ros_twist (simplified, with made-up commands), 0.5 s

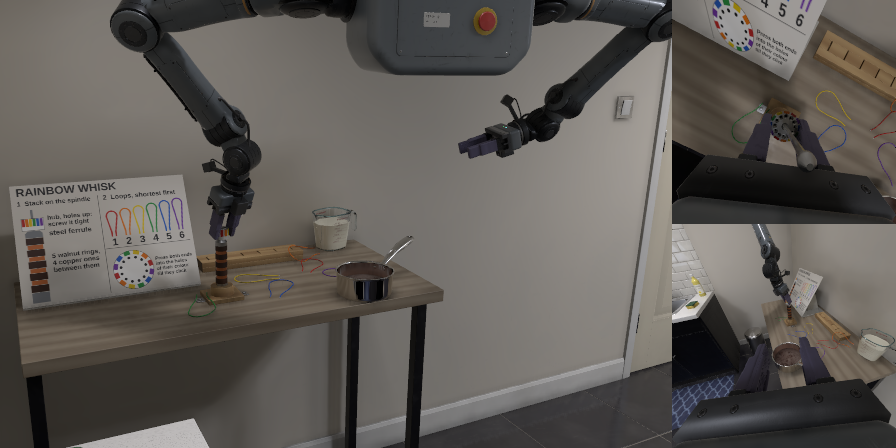R 288 -249 362, 7 96 -29, 100 -5 7, 43. L 356 360 173, 36 19 -91, 44 -90 -1, 35. Base. Camera -1199 575 617, 92 -30 -26, -30 -95 2

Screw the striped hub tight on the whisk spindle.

right_twist: {linear: {x: 0.000, y: 0.000, z: 0.000}, angular: {x: 0.00, y: 0.00, z: 0.00}}
right_gripper: {position: 0.043}
left_twist: {linear: {x: 0.002, y: 0.010, z: 0.000}, angular: {x: -0.02, y: 0.00, z: -1.58}}
left_gripper: {position: 0.000}
cmd_vel: {linear: {x: 0.000, y: 0.000}, angular: {z: 0.000}}
